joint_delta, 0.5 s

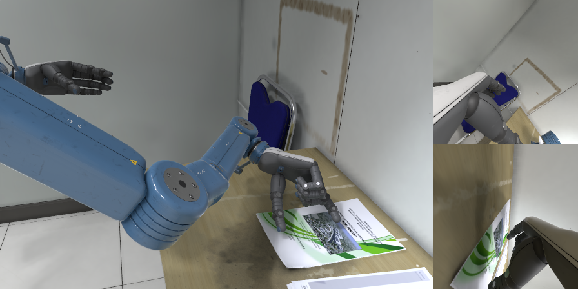R joints 37 41 -45 76 -9 -104 36, 694 -646 788, -53 -65 -54, 77 -64 1, 84, tips 21 -5 177, 21 138 178, 9 62 105, -14 57 94, -30 56 84. L joints -2 23 -15 133 29 -43 83, 623 49 1024, 31 -93 -19, -94 -32 6, 136, tips 21 15 175, 30 -148 177, 6 -149 178, -18 -150 173, -40 -147 146. Torso joints 392. Camera -53 -932 1380, 71 54 -45, 60 -80 0

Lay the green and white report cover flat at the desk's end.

R499496492493492503500501t500499500i500500500m500500500r500500499l500500500 L500500500500501501500500
